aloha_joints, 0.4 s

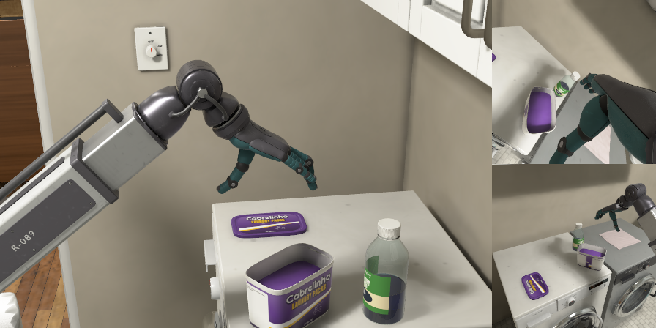R joints -5 126 90 0 -89 0, 616 64 297, 0 0 -100, 100 8 0, 93, tips 15 -31 110, 21 123 106, 4 125 110, -13 123 108, -30 117 86. Torso joints 508. Camera 480 -1005 806, 8 92 -39, 99 -10 -2
[-0.087, 2.207, 0.090, -0.008, -1.560, 0.005, 1.00, 0.015, -0.031, 0.110, 0.021, 0.123, 0.106, 0.004, 0.125, 0.110, -0.013, 0.123, 0.108, -0.030, 0.117, 0.086, 0.508]

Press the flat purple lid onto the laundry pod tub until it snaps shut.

[-0.180, 2.117, 0.086, 0.104, -1.481, -0.156, 1.00, 0.015, -0.024, 0.116, 0.021, 0.119, 0.109, 0.004, 0.121, 0.112, -0.013, 0.120, 0.110, -0.029, 0.115, 0.088, 0.508]
